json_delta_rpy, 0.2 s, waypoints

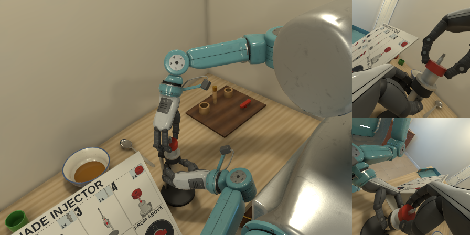R 481 -16 232, -2 -1 -100, -26 96 -1, 33, tips 15 23 124, 24 71 126, 6 71 125. L 475 -13 143, 89 -31 -33, -33 -94 -1, 25, tips 15 -26 124, 24 -65 126, 6 -65 125. Base. Camera -16 375 857, 58 -49 -65, -71 -70 -10

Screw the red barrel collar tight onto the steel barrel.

{"right": {"position": {"x": 0.0, "y": 0.3, "z": 0.0}, "rotation": {"roll": 0.5, "pitch": 0.0, "yaw": -25.0}, "grip": 0.19, "thumb": {"thumb_x": 1.2, "thumb_y": 12.3, "thumb_z": -2.5}, "index": {"index_x": -1.0, "index_y": -6.5, "index_z": -1.2}, "middle": {"middle_x": -0.1, "middle_y": -6.5, "middle_z": -1.1}}, "left": {"position": {"x": -0.2, "y": -0.1, "z": 0.0}, "rotation": {"roll": 0.0, "pitch": -0.1, "yaw": 0.1}, "grip": 0.10, "thumb": {"thumb_x": 1.4, "thumb_y": -13.9, "thumb_z": -2.9}, "index": {"index_x": -2.0, "index_y": 10.0, "index_z": -2.5}, "middle": {"middle_x": 0.5, "middle_y": 6.6, "middle_z": -2.3}}, "base": {"forward": 0.0, "left": 0.1, "turn_left": 0.0}}
